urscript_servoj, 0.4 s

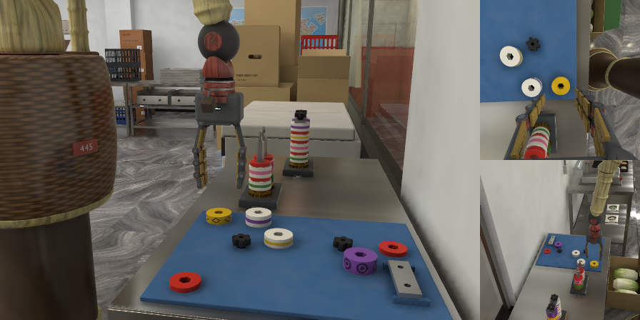R joints -20 22 50 96 1 11 -93, 440 150 99, 0 0 -100, -93 -37 0, 67. Torso joints 490. Base. Camera 935 -570 361, -51 82 -25, 85 53 0
servoj([-0.3460, 0.3883, 0.8767, 1.6832, 0.0227, 0.1882, -1.6282])
rq_move(125)
set_torso([0.490])
set_base([0.000, 0.000, 0.0000])

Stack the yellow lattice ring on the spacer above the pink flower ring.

servoj([-0.3282, 0.4520, 0.9045, 1.6419, -0.0109, 0.1320, -1.6132])
set_base([0.000, 0.000, -0.0001])
